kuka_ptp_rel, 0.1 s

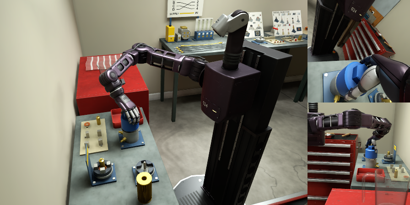R joints 105 52 -109 95 136 -76 -86, 434 -164 131, 1 0 -100, -49 87 -1, 75, tips 13 -5 105, 19 82 105, 4 83 105, -11 78 102, -23 72 92. Torso joints 644. Base. Camera 689 590 703, -38 -76 -53, -90 45 0

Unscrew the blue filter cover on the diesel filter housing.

PTP_REL {A1 5.42, A2 -4.12, A3 -9.17, A4 -1.22, A5 5.14, A6 0.15, A7 -9.20}
GRIP(60.3)
SET_torso({t1 -1.3})
